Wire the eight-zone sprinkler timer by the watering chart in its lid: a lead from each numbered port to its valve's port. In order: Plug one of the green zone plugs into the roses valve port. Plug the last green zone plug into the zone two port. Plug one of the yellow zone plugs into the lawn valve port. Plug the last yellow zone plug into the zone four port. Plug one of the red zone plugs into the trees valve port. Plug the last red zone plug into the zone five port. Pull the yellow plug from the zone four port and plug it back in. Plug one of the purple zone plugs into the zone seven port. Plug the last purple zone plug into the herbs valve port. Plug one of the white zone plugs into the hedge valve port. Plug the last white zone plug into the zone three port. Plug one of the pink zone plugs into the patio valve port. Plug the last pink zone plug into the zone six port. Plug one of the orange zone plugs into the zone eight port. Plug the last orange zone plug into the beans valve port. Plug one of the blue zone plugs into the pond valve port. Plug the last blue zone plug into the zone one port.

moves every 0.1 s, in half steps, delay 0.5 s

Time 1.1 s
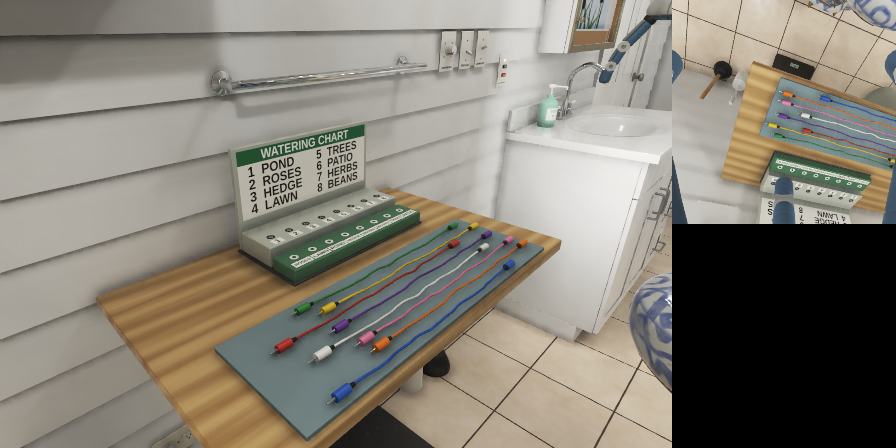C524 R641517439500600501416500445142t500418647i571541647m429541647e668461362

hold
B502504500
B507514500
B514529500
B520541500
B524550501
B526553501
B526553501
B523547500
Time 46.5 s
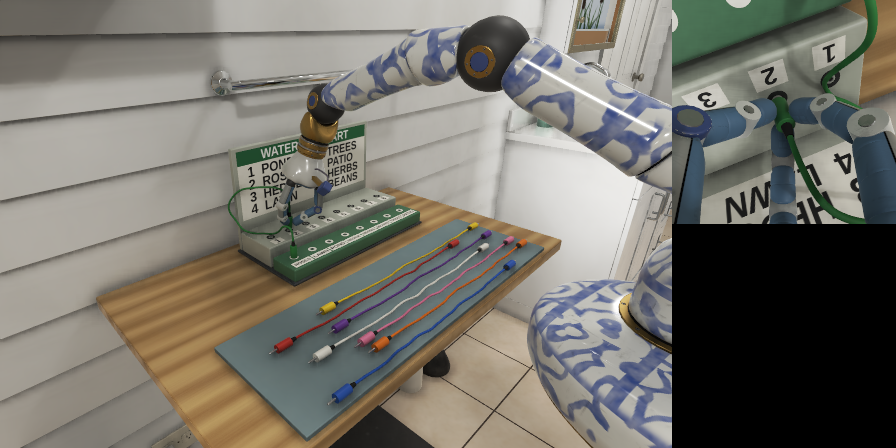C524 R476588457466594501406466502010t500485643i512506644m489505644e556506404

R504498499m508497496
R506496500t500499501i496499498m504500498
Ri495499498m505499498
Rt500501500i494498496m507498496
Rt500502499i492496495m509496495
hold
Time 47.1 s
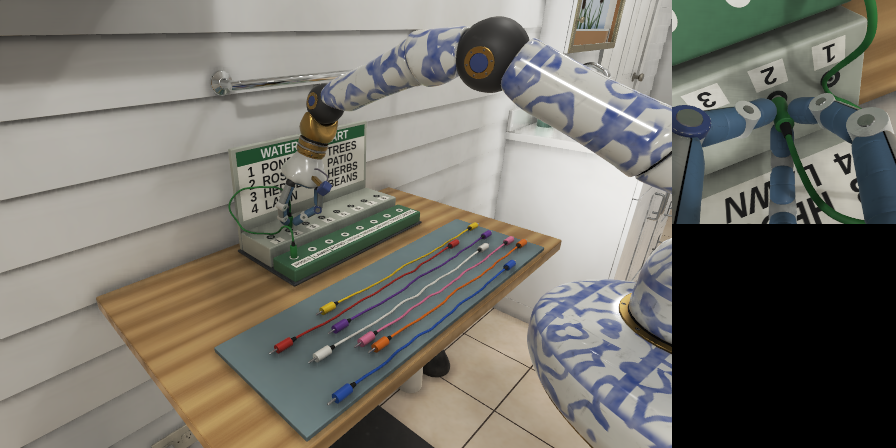C524 R476588457467594501406467502010t500485643i512505644m489504644e555506404

Rt500504498i489494494m512494493
R502502501t500511494i481489487m520489486
R503508499t500513493i478488484m523488483
R504514499i478488484
R504518499t500511494
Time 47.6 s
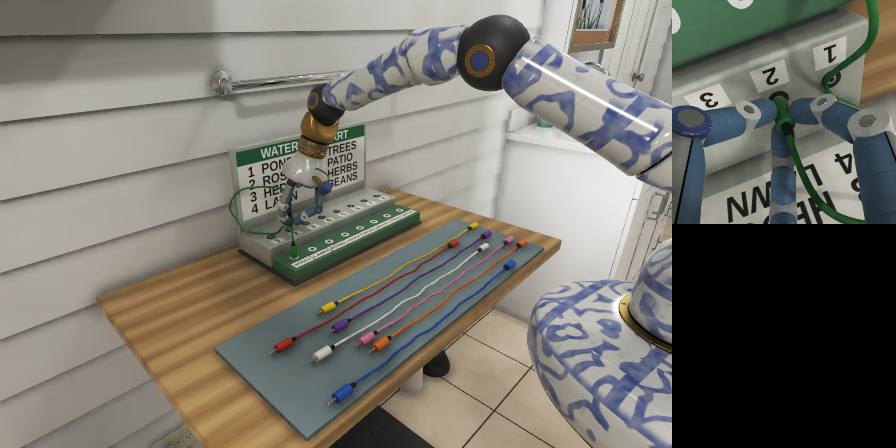C524 R477588457467594501406467502011t500486643i512506644m489505644e556506404

R502522501
R502526501t500509495i478487484
R502528501t500510494
hold
hold
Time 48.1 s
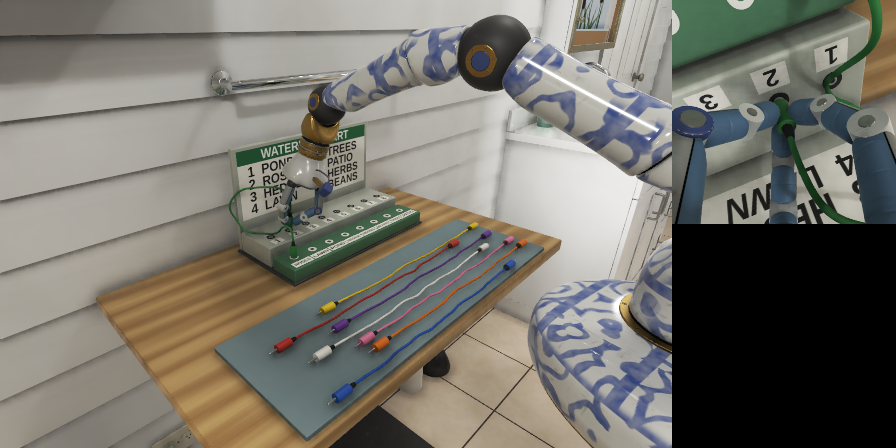C524 R477589457466594501406466501008t500488642i511506644m490505643e556506404

hold
R503530499t500513493i474484480m526485480
R503536499t500514492i473484478m527484478
hold
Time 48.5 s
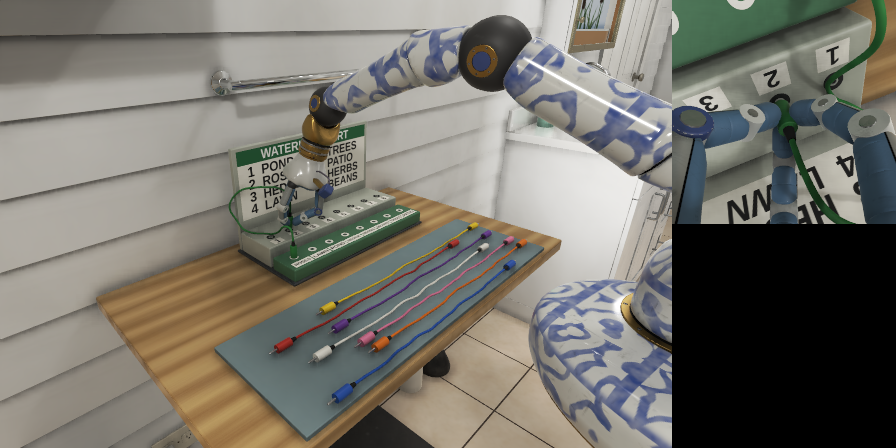C524 R477589457465594501406465501007t500489641i511507643m490506643e556506404

Ri473483478
hold
hold
hold
R499530497
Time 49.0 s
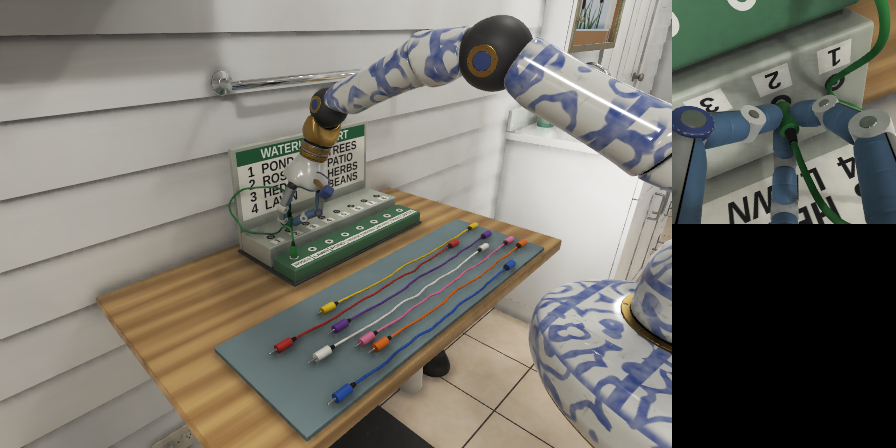C524 R477590457465594501406465501007t500491640i510508643m490506643e556506404

R499528497
R497528497
hold
R499532497
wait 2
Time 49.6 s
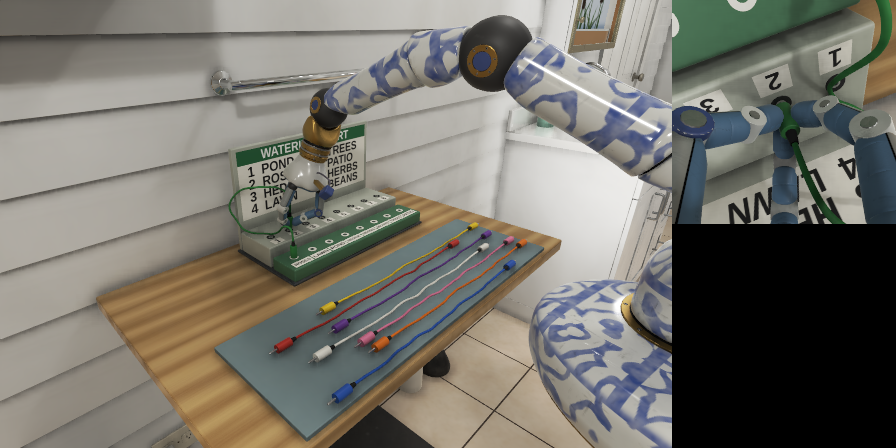C524 R477590457465594501406465501007t500491639i510508643m490506643e556506404

hold
R501534498
R501540498
hold
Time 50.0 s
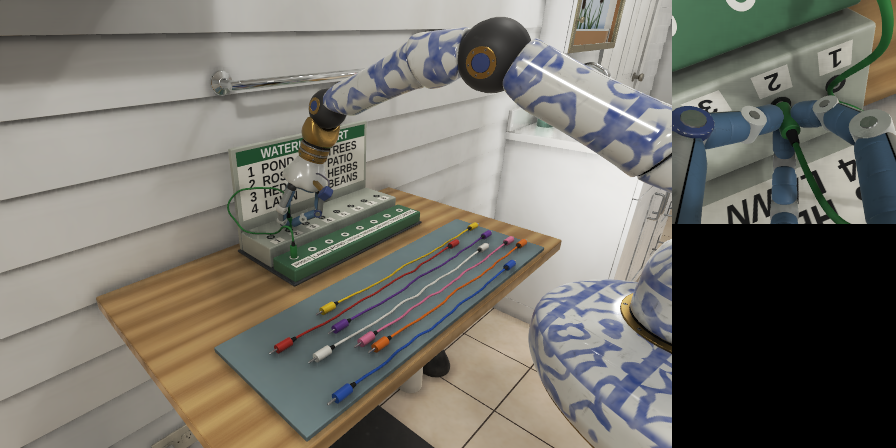C524 R477590457465594501406465501007t500491639i510508643m490506643e556507404

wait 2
R501520496
R501512496
R501506496
R503500497t500508496i479485485m522487484
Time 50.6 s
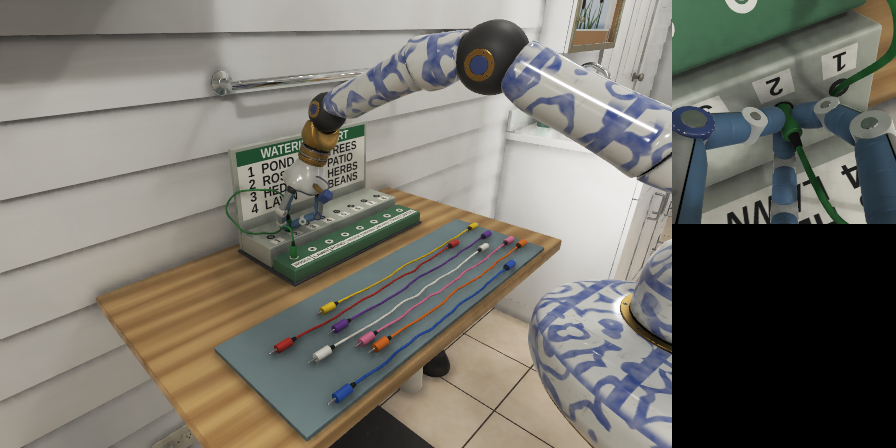C524 R476592457465594501406465501007t500492638i510509643m490507643e555507404

R503498497t500503499i492495496m508495496
Rt500500499i500501500m500501500
Rt500500499i500501499m500501499
R501500498t500500499i500500499m500500499
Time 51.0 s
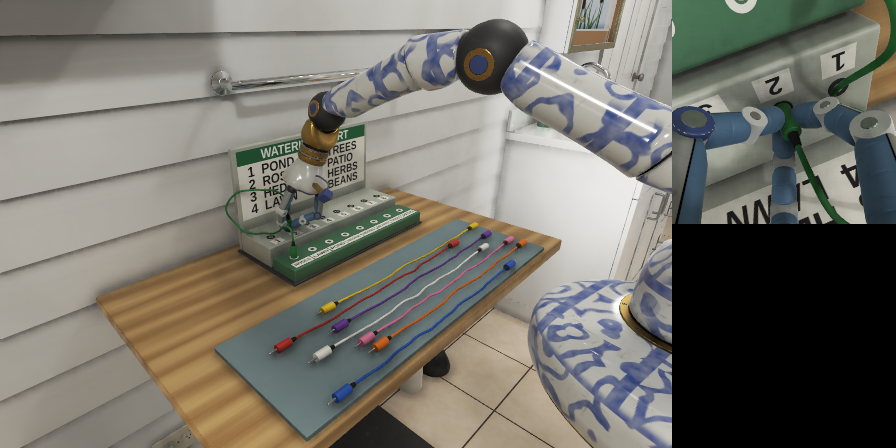C524 R476591457466594501406466501007t500492639i510509643m489506643e555507404

hold
hold
Rm502499499
hold
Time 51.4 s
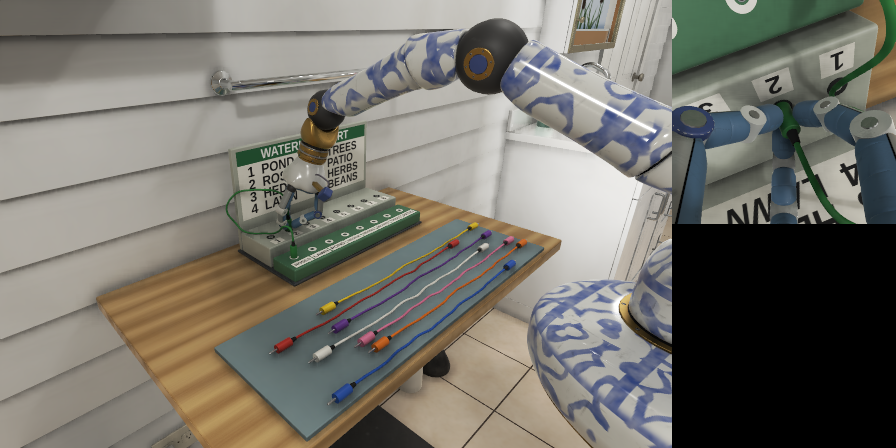C524 R477591457467594501406467501010t500490639i511510645m487507645e555507404

Rm503499498
Rt500500499
R501498498502496501500t500498499i501500499m502500498
R501484498511472499500t500486503i511504500m491506500
R500466500519448500500t500476506i520508501m483511501
R500456500523436500500t500475507i520509503m477514502
R502450501523438501500m485508502
R503436499520454503500
R503418497517470506500t500497501i503501501m499500501
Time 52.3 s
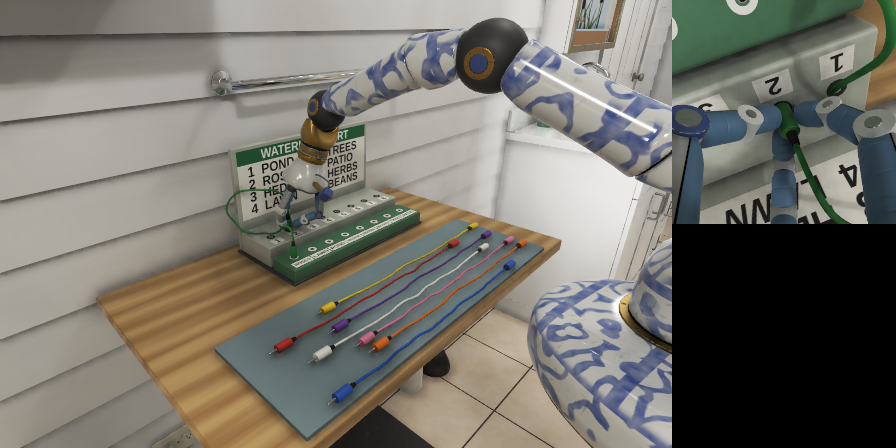C524 R477591456467594501406467498013t500489638i512510643m486508644e555507404

R504406493516478508500
R504402493516482508500
R506402496514484507500i501500500
R504402495515484505500e522462474
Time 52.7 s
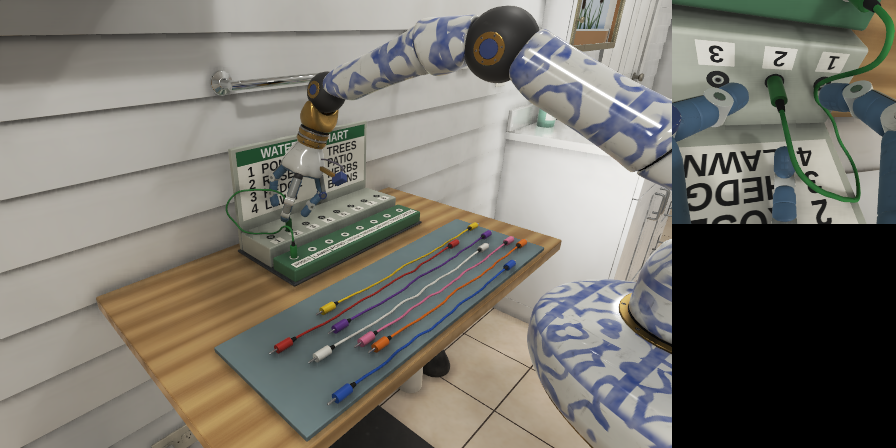C524 R477581456466594501416470454060t500462646i532519646m466520646e558503405

R505402498517484506500
R504400493516484508500
R508400494514488507500
R512408489508494507500t500503500i497499500m502499500
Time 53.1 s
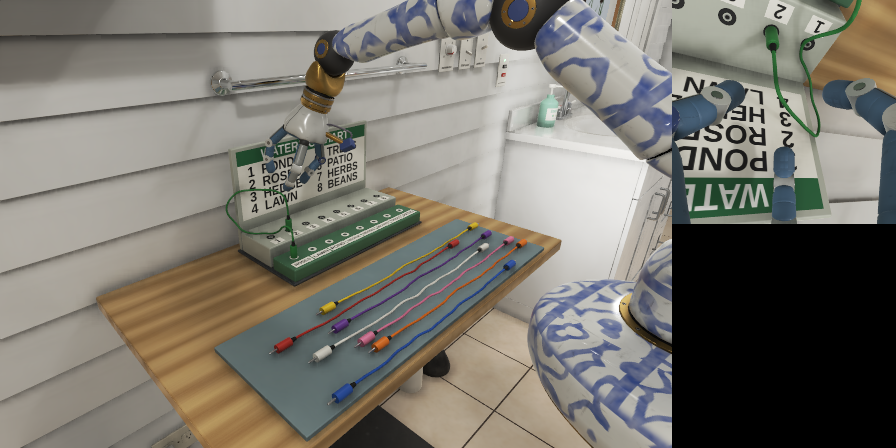C524 R478561455460592507426473438063t500460646i534520647m466520646e564493401

R524434474493512508500t500508500i492496500m507496500
R536462462476532509500t500512500i489494500m510494500
R542486457464544507500t500512500i489494500m510494500
R541500459461548504500t500512500i489494500m510494500
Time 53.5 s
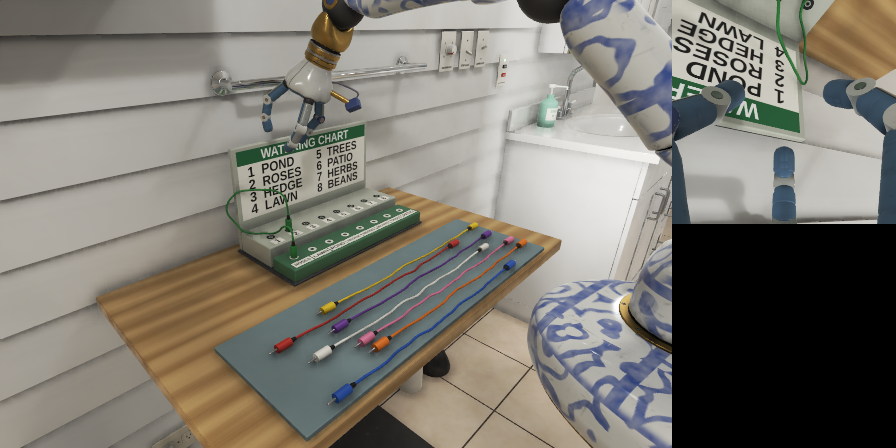C524 R479541455455588513435477427063t500460646i535520647m466520647e570485396

R541508461459548503500t500510500i490494500m510494500
R540510459460548501500t500504499i495497498m505497498
R537512460460548499500t500501500i498499500m501499500
R532518462460548499500t500501500i499499500m501500500
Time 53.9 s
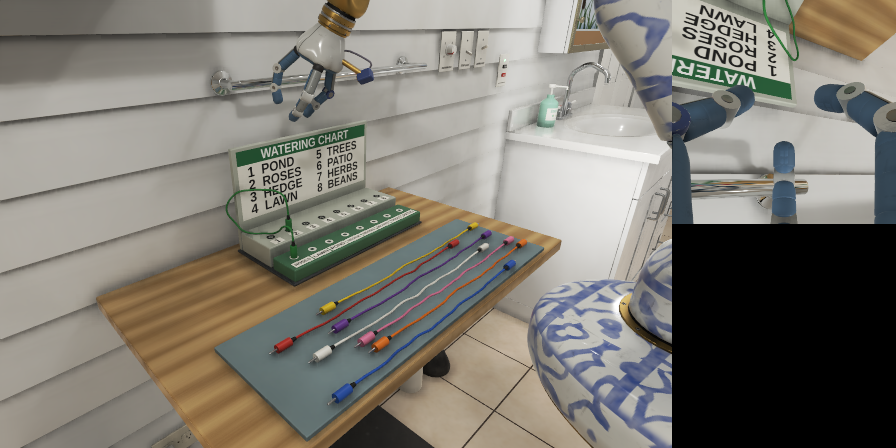C524 R484528449451586512428468439046t500470647i527516647m473516647e577477391

R529526465461548497500t500506498i493496497m507496498
R524530468461548497500t500501500i499499500m501500500
R519536470461548495500t500501499i498498499m502499499
R516542472460548495500t500505498i494496497m506497497
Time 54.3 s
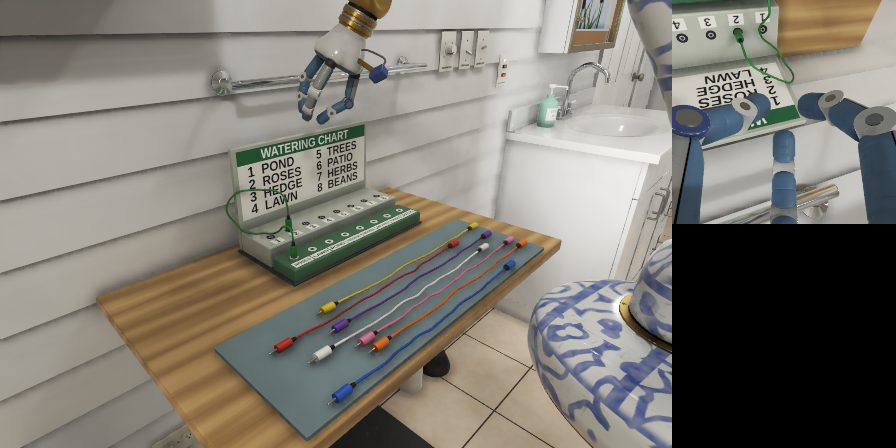C524 R493530440452588504414454479024t500480646i517510646m482510646e584471385

R513548473460548493500t500500501i499500500m500499500
R511550474460548493500t500504499i495497498m505497498
R508552475463546492500t500507497i491495495m509494495
R508552475463546492500t500498501i504503502m497502502
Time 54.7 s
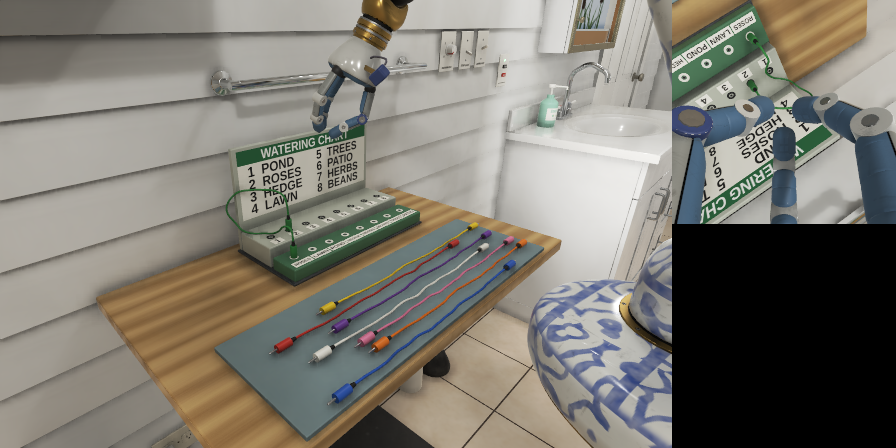C524 R498536433452588496414455523018t500483646i514508645m485509645e588469382

R509552474462548489500e484506499
R508550475462548487500
R508550475462546487500
R510552476462546487500
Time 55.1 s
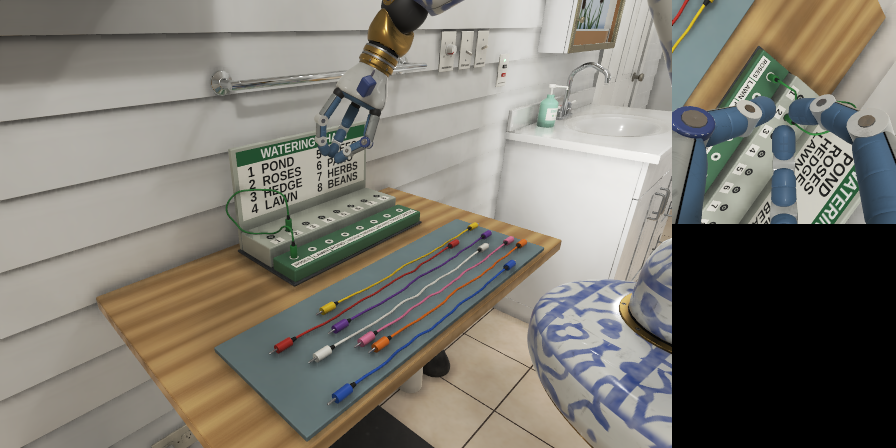C524 R501546427453587487427471562011t500485645i510506644m488507644e588469382

R510552476463548485500
R508552475463546483500
R508550475462546481500
R509550474462546481500
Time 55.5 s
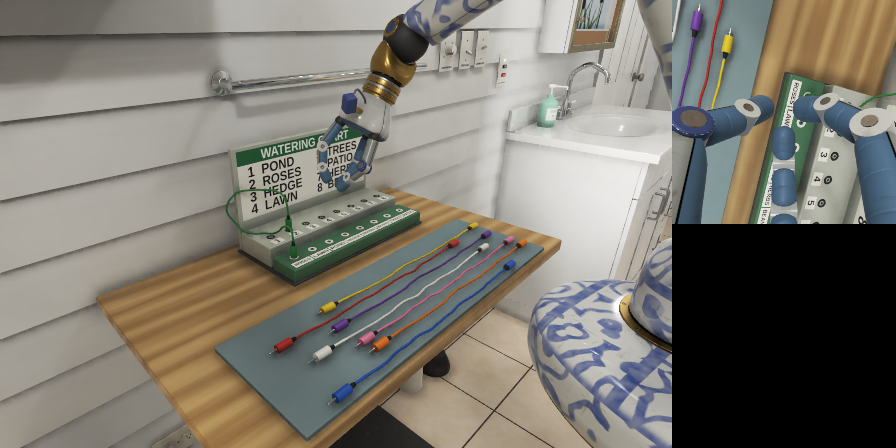C524 R502558421455586478456500590019t500483646i514509646m485509646e584471382

R509552474464546481500
R508552475465544480500
R507552479463544479500
R506554483463544477500
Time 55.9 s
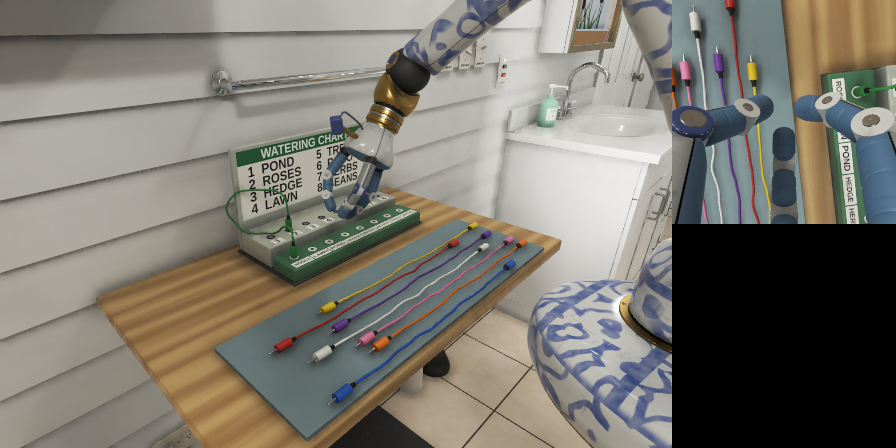C524 R504567416455585471485525596019t500482646i515509646m484509646e581472384

R504556489464544475500
R502552494466540476500
R501534498479526487500
R502512501493510496500
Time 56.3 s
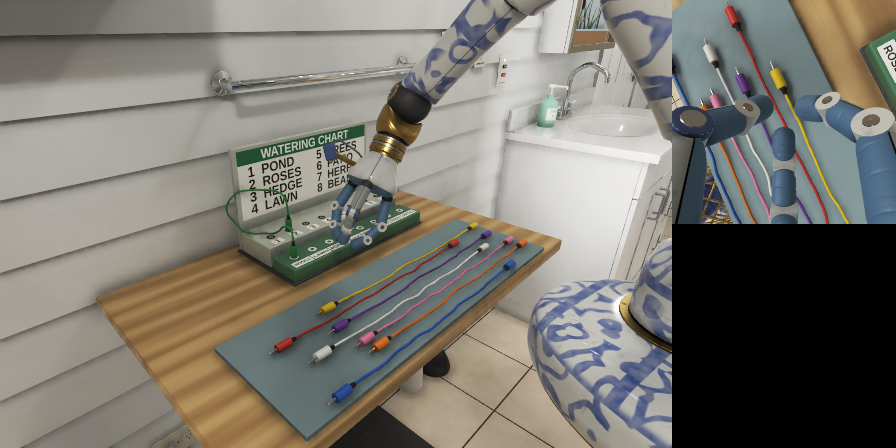C524 R506578411457582463521549584019t500482646i515509646m484509646e577475386

R502500501
hold
hold
hold
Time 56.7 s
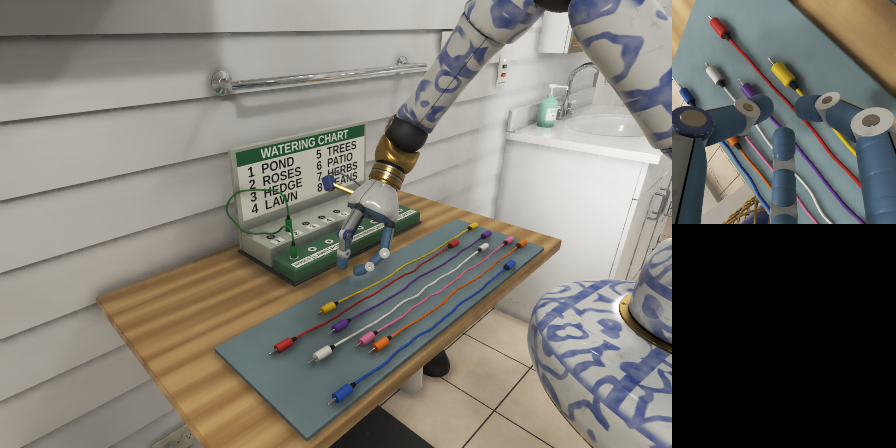C524 R506589408458579455552561559019t500482646i515509646m484509646e570482391

R479512487487502487500t500501500i499499500m501500500
R456528474473504474500t500504498i495497498m505497498
R444538466467506467500t500501500i500499500m501500500
R450536468470506471500t500503499i496497498m504497498e437574510
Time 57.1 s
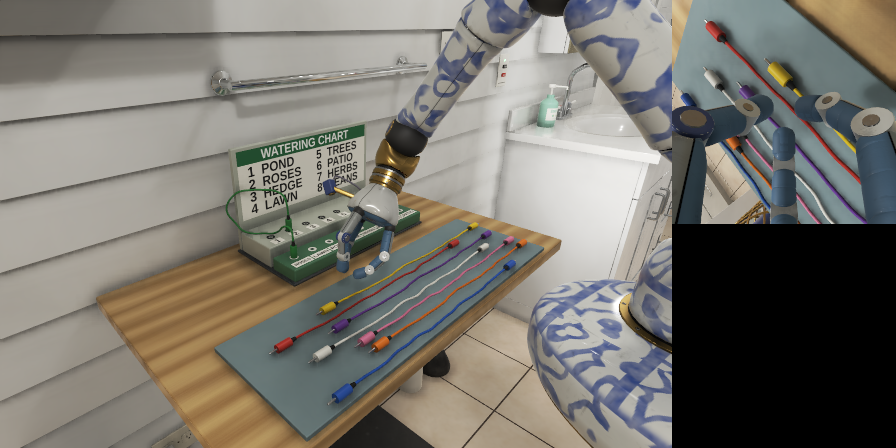C524 R506590408458579455554562557019t500482646i515509646m484509646e569483392

R470530477479504480500t500499501i502501501m499501501
R488528485491502490500t500499501
R501520492
Rt500502501i499500501m501499501
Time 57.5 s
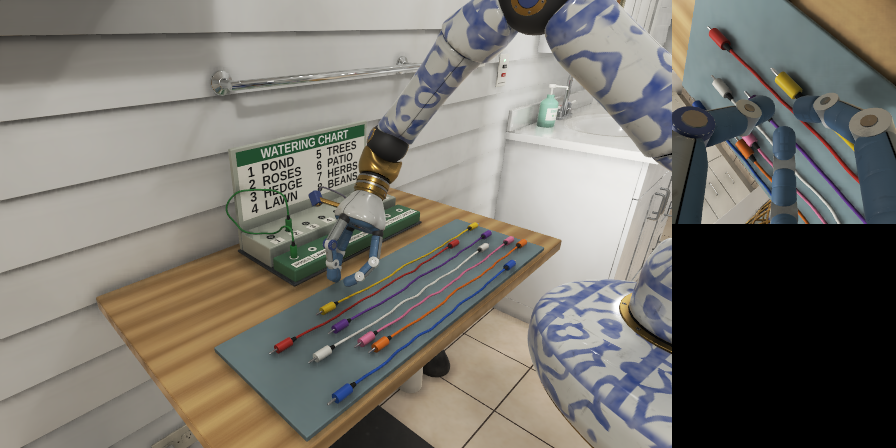C524 R501594405466578447562561549015t500485646i513508645m487508645e564488393

R501504498t500505500i497498500m503498500
Rt500505500i496498500
Rt500506500i496497500m504497500
Rt500505500i501500500m499500500
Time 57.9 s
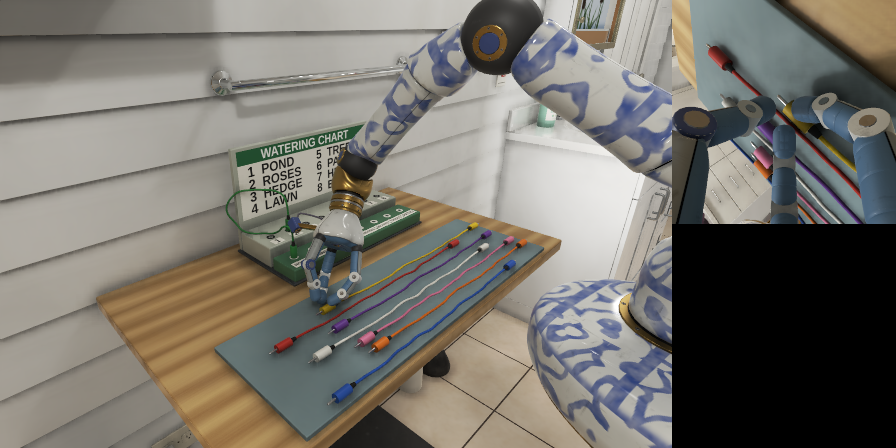C524 R496600400475574438571558540015t500484646i514508646m487508646e554500394

Rt500505500i501500500m500501500
Rt500501499i497499499m503499499
Rt500503498i493496497m507496497
R502500501501500503500t500503498i492496497m507496497
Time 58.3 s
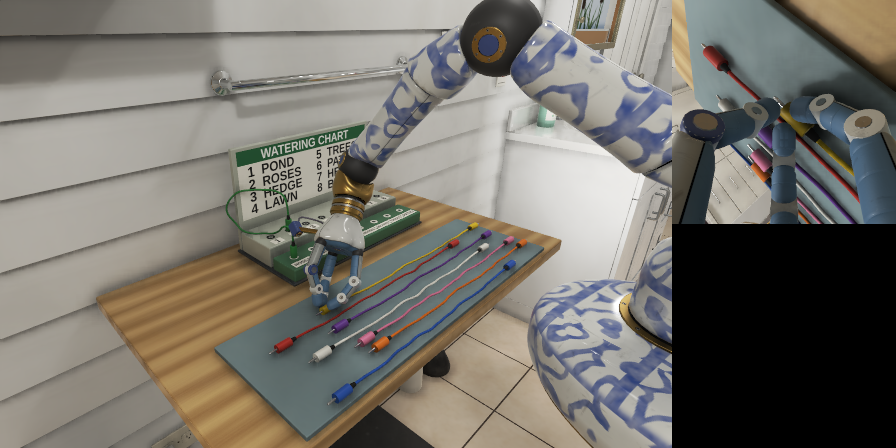C524 R496601399474574438571558540010t500489647i512507647m488507646e554500395

R499498502513500513500
R497496503525500525500
R497496503533500533500t500501499i495499498m505499498
R497498503534500531500
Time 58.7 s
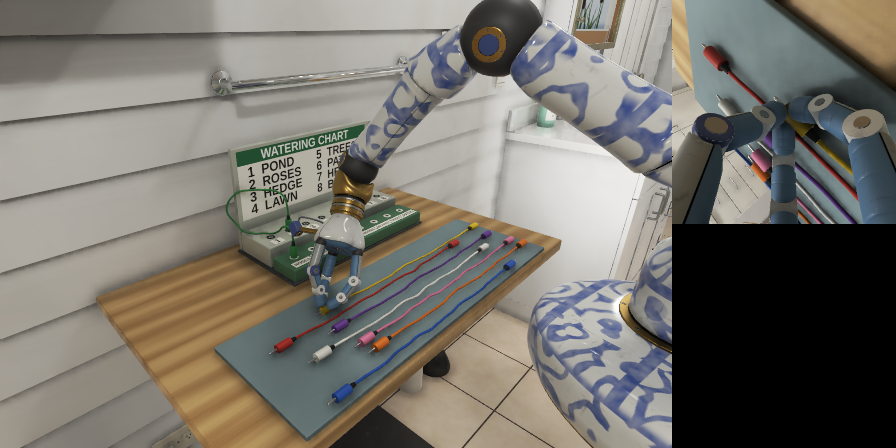C524 R496601399474574438571558540005t500493646i511506646m489506646e554500395

R501496503523500519500t500497500i498500499m503500499
Rt500492501i502503500m499503500
Rt500489501i505504500m496505500
Rt500491501i505504500m495504500
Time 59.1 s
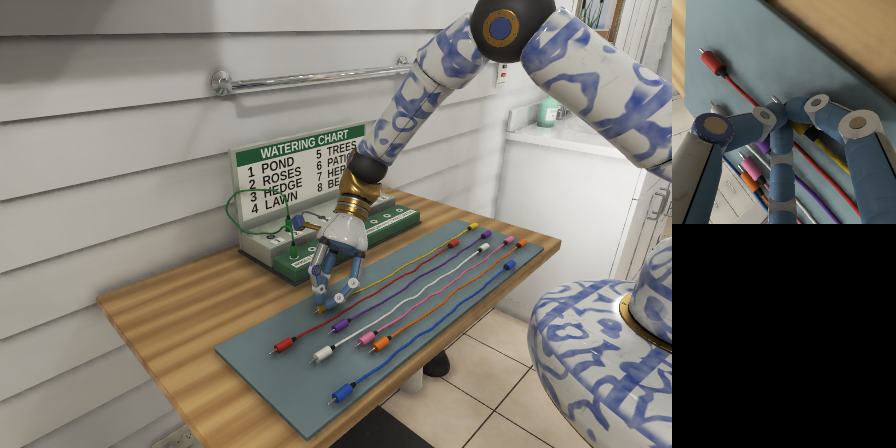C524 R495601400462577449562562549003t500495646i510504647m489504646e558493392

hold
hold
Rt500499500
hold
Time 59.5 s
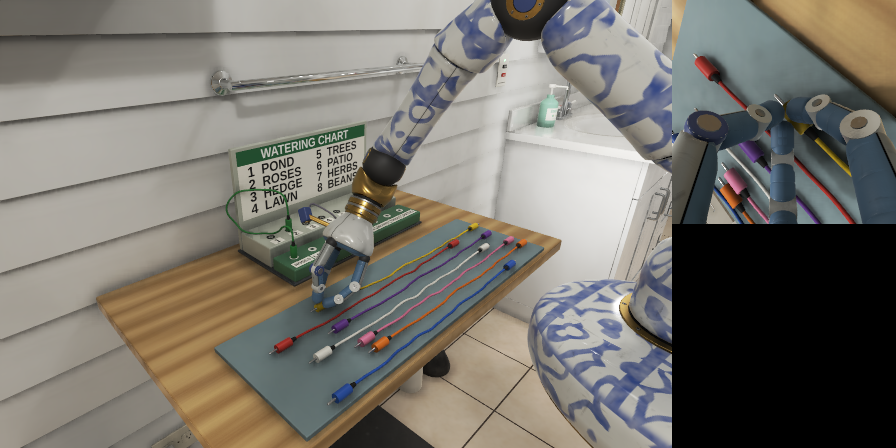C524 R495600401456579457556562555007t500489646i511506646m489505646e561489391

R500504500500504500500
R502510501500508500500
R502512501500508500500
R500508500
hold
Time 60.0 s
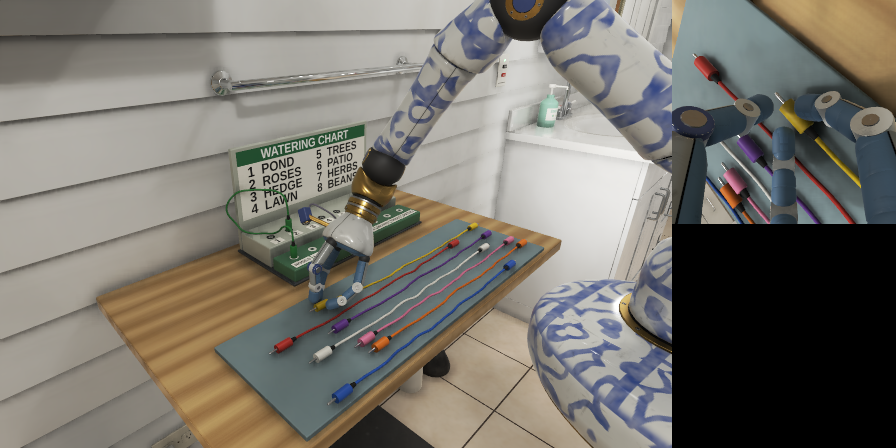C524 R495600401456579457557561555019t500482647i515509646m485509646e561489391

Rm500501501
Ri501502501
Rm500502501
Rt500503500i498501501m502501501
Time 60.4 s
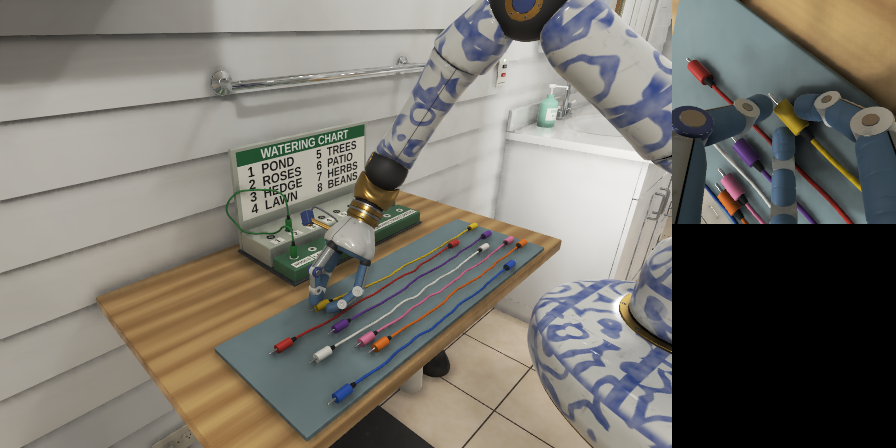C524 R495602401454579459559562552019t500482647i515508646m484508646e561490391

Rt500505500i496499500m504499500
Rt500505500
Rt500505500i495499500m505498500
Rt500505500i500501500m500501500
Rt500501499i498500499m502500499
Rt500503498i494498497m507498497
Ri493497497m507497497
R498498499
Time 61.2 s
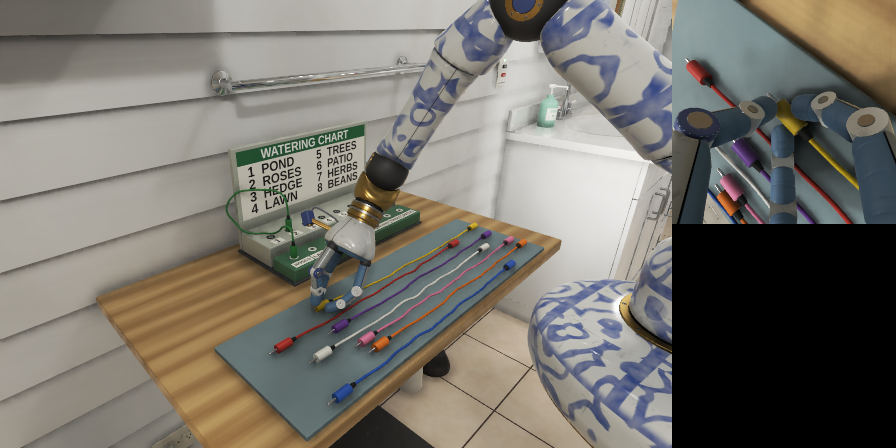C524 R495602401454579459559561552013t500486647i514507646m486507647e561490391

R500472500m506498497
R501444503501498503500
R508434520507498511500i494499497
R516444541515498518500m507499497
R522464558521496526500
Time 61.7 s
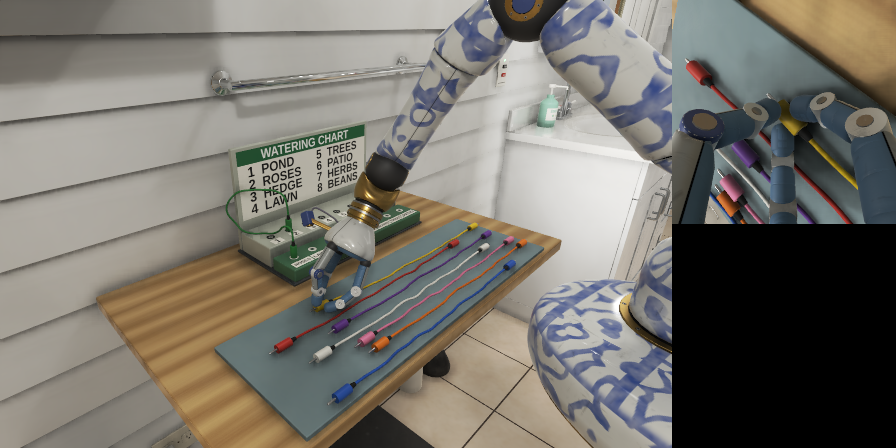C524 R495602401454579459559562552011t500489646i513506646m487506646e561490391

R526482566526496530500e533484520
R526492572528496531500i493499498e528492524
R526496572529496531500
R526498572529498531500
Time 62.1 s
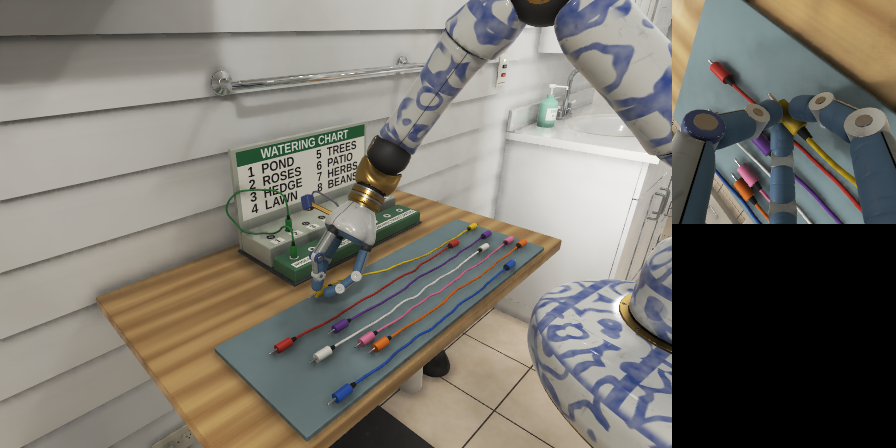C524 R495593403452578460557562554009t500490646i513506646m487505646e565485389

R525502570528498529500i493500497
R513516561524498523500
R502528549516498516500
R497524528508500509500t500499500
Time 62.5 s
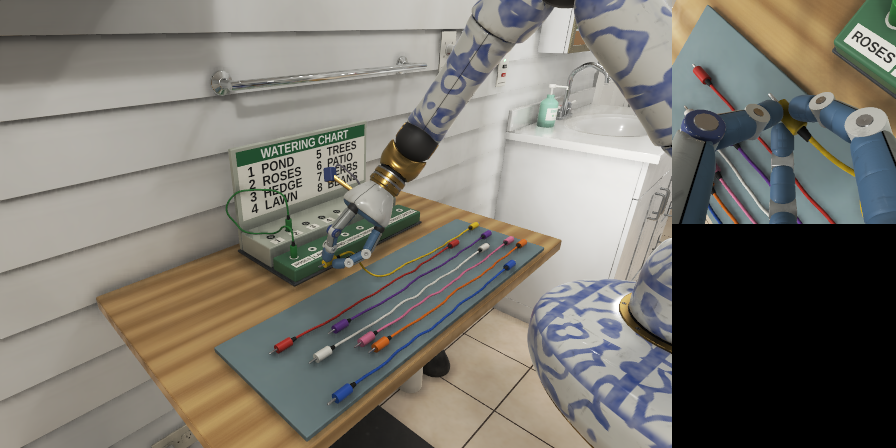C524 R500588416438573472542562566009t500490645i513506646m488506646e573481393

R499510510503500503500
R500500500m507499497
Rt500502500i495498498m506498498
hold
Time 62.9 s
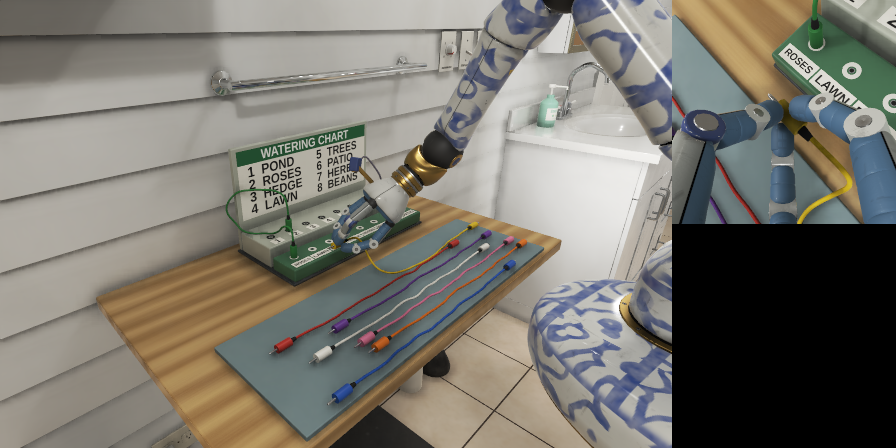C524 R504589431424563484529555578009t500490645i513506646m488506646e576483401

hold
R490512505500498500500t500501499i494499497
R482524511500496500500
R484522509
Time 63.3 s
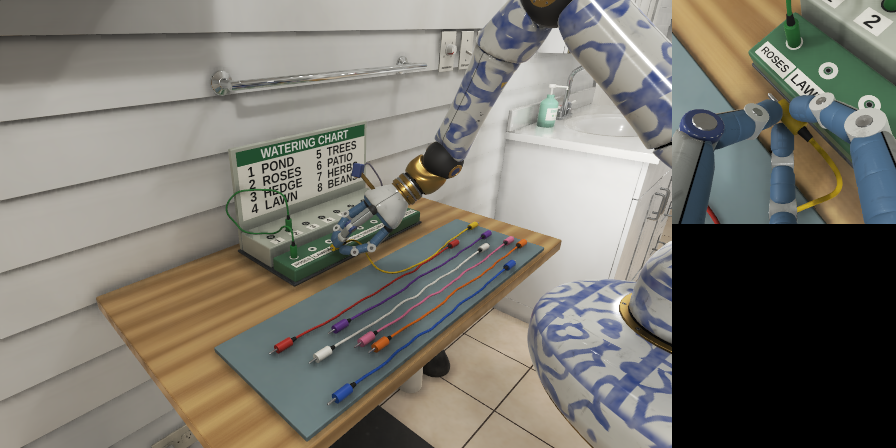C524 R503592435422561486527553580009t500490645i513506646m488506646e575486404

R492512506500498500500
R497506503i494499498m506499497
R497506503
hold
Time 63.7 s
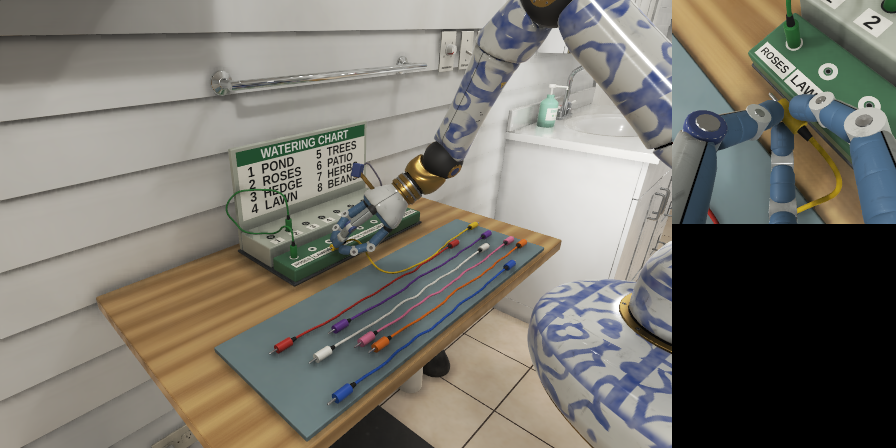C524 R502593435422561485526553581008t500491645i513506646m488505646e573488406

R499502502497498501500i495499498m504500498
R499504504491492508500i498500500m501500500
R499506508482484515500t500499500i500501500m500501500
R499508508478480520500i501501500m499501500
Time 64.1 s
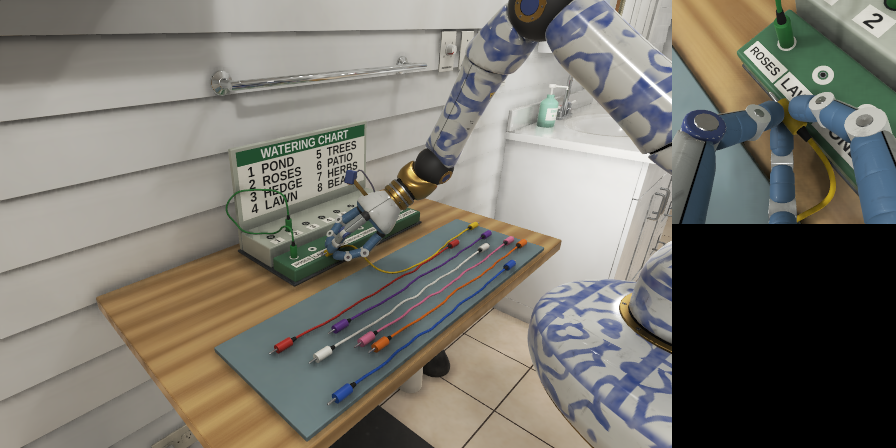C524 R500596436422561484525553581008t500491645i513505646m488505646e572490407

R499510508478480522500t500498500i501501500m499502500
R499508508477480524500
R499508508479482525500
R501506504486490516500i500501499
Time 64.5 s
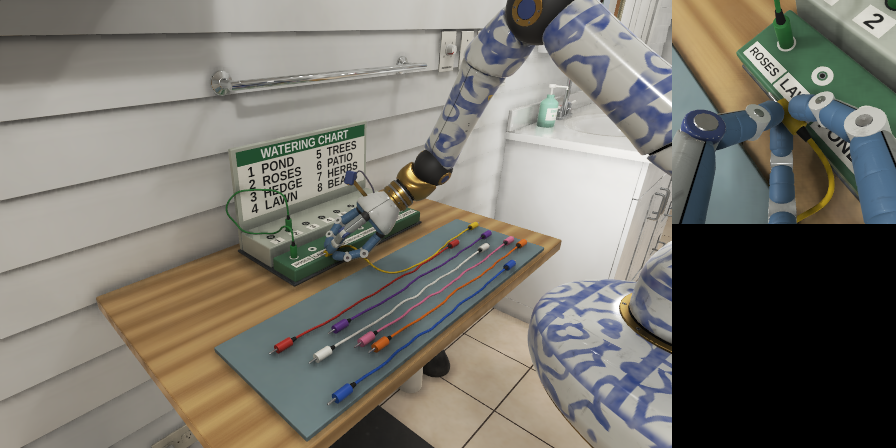C524 R500596437421559481522556580008t500491645i513505646m488505646e572492409

R499504502494496506500
Rt500502499
R500500500t500503499
hold
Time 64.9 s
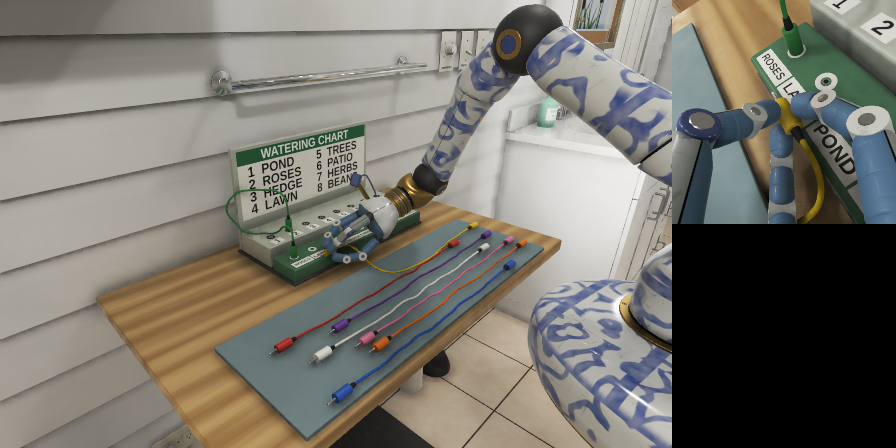C524 R500597438418543461502569572013t500488645i515506646m486506646e573504420

hold
Rt500498501i499501501m502501501
Ri497500501m504500501
Rt500498501
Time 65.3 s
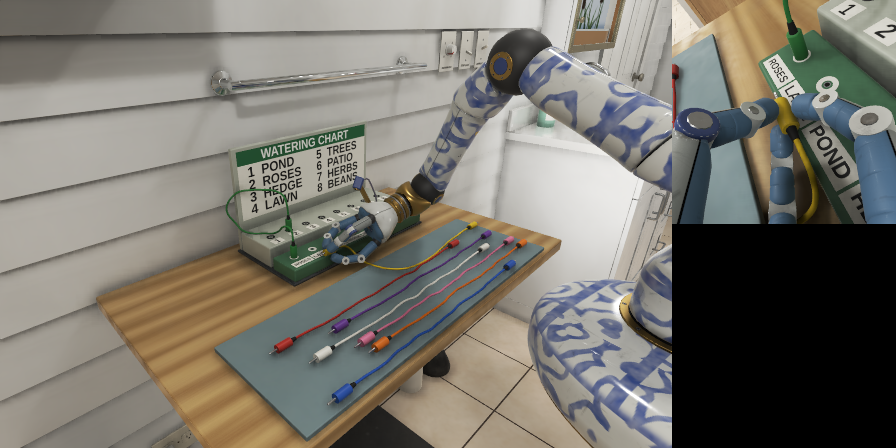C524 R500598438418534455494573568014t500487646i515507646m486506646e573510424

Ri495498500m505498500
Ri500501499m506497499
Rt500503499i495498498m506497497
Rt500508497i489495495m511495494
Rt500512494i484492491m515493490
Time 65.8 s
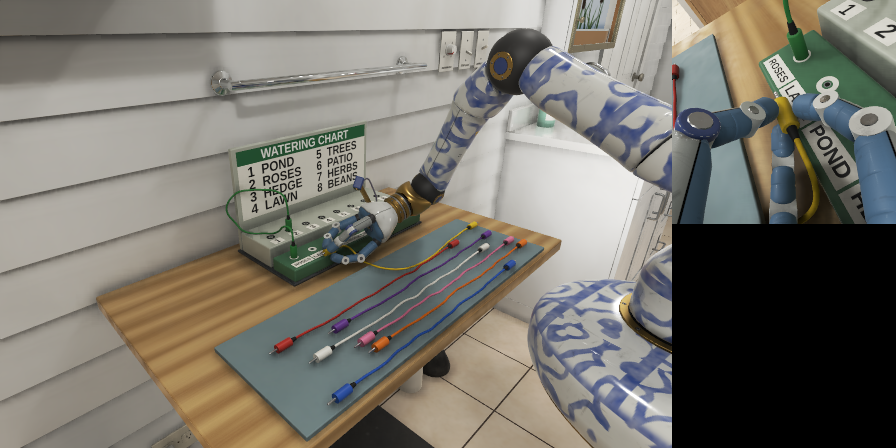C524 R500598438418534455494573568014t500486646i515507646m487507647e573510424

R501498498m515493491
R506488494t500510495
R512476489503500499500i485492492e501470484
R514468484514500490500
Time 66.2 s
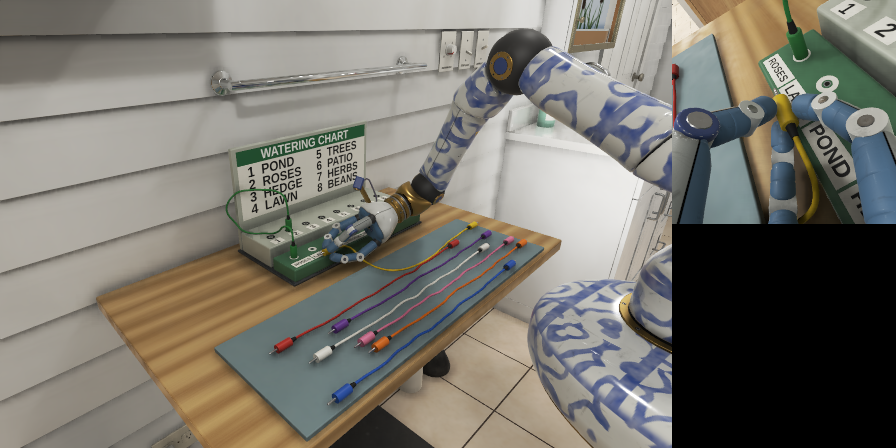C524 R500598438418534455494573568012t500486647i514507647m489505648e573510424

R513466481526500479500
R510470484536498470500
R505474487539498467500
R501478490541498466500
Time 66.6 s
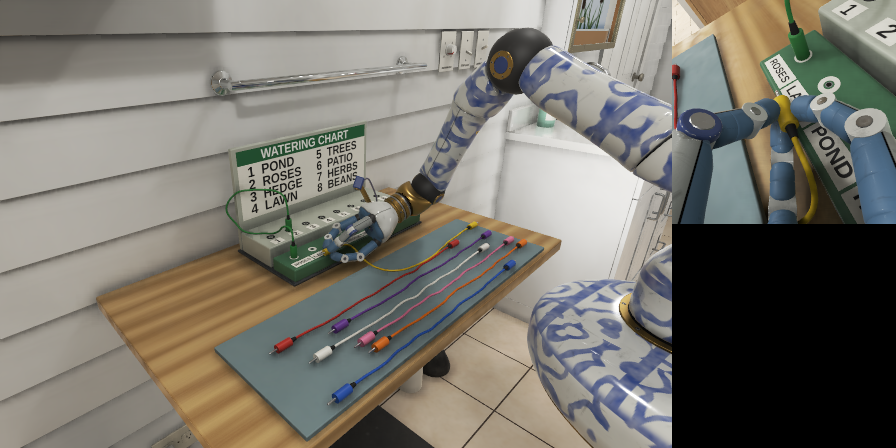C524 R500597438418534455494573568009t500488646i513507646m490504646e574509424

R503478491541498466500
R503480491539496465500
R501480490540496463500
R499482489538496462500
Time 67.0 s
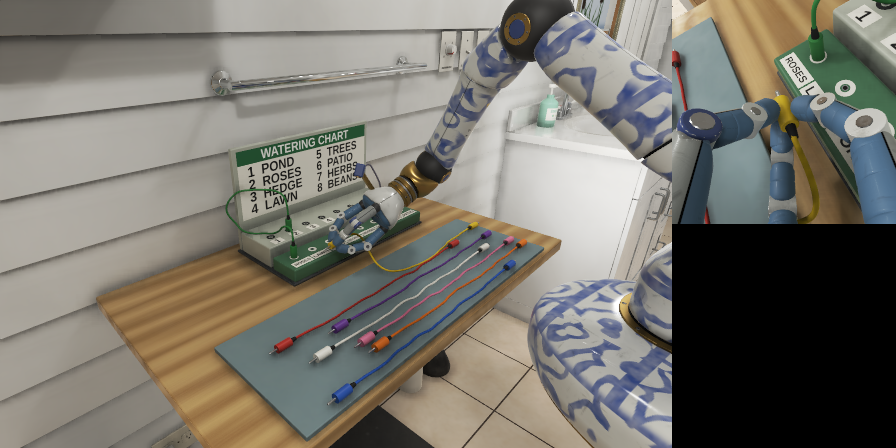C524 R503591434425555463504559581009t500488646i513507647m490504646e573491409

R495484490538494462500
R492488493538494462500e465498416
R490492492538494462500e456510413
R487494494536494462500e448524412
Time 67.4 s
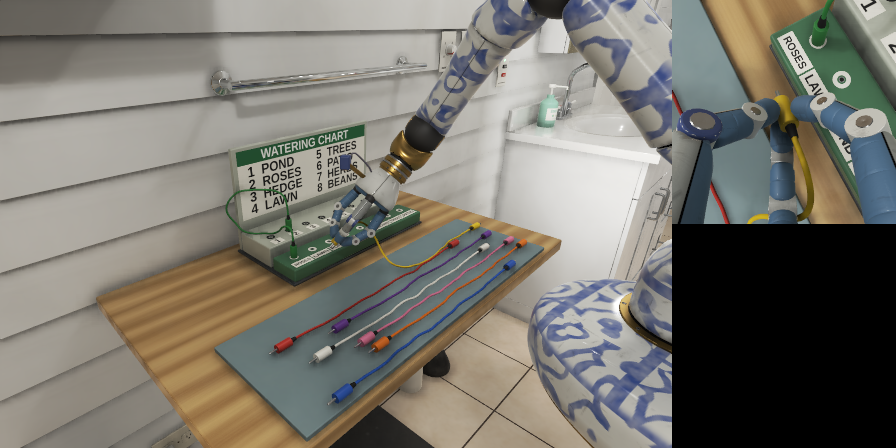C524 R504587433439576479512535593009t500488646i513507647m490504646e573482397

R483498494535494459500e438538415
R475504498535496459500
R469510504534496461500
R464516519525496470500
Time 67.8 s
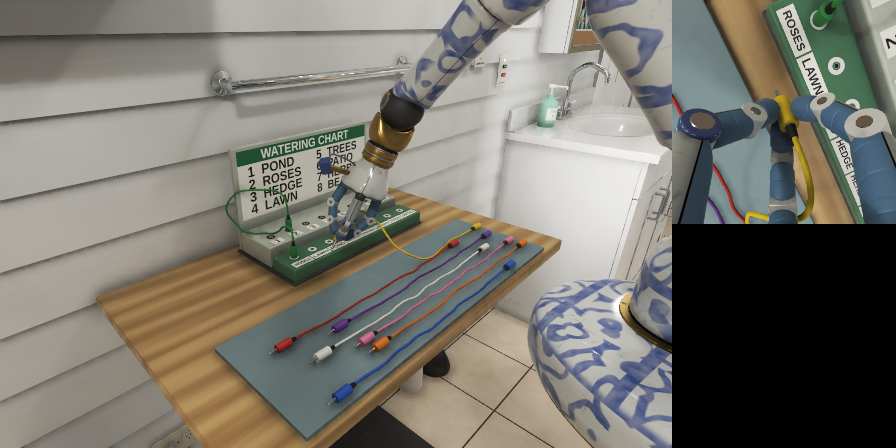C524 R504584432464593504514501599009t500488646i513507647m490504646e567479376

R463518528515498482500
R477514524
hold
hold
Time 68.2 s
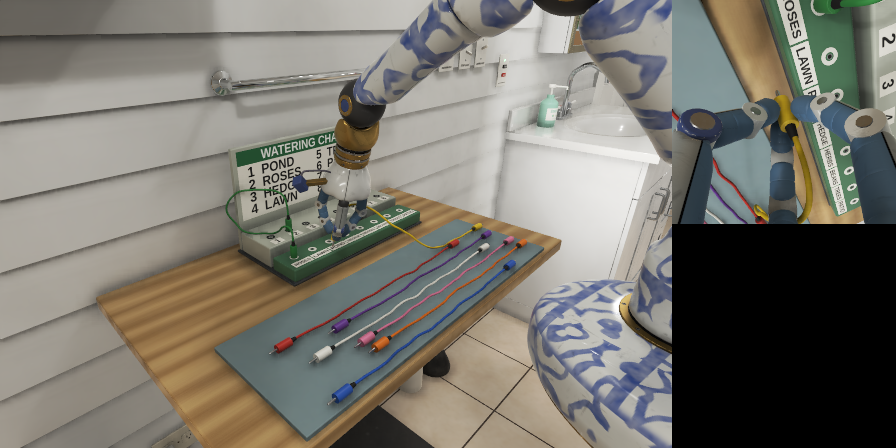C524 R501584431487596524508477597009t500488646i513507647m490504646e558485364

hold
hold
hold
R490508509501500492500
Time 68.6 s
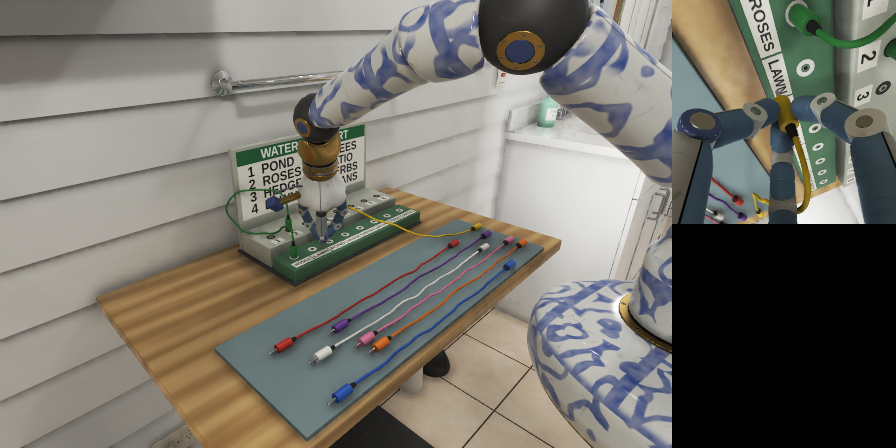C524 R494586436501593536502464593009t500488646i513507647m490504646e548497360

R482516517501500485500
R478518520500500487500
R483508519
R483502518
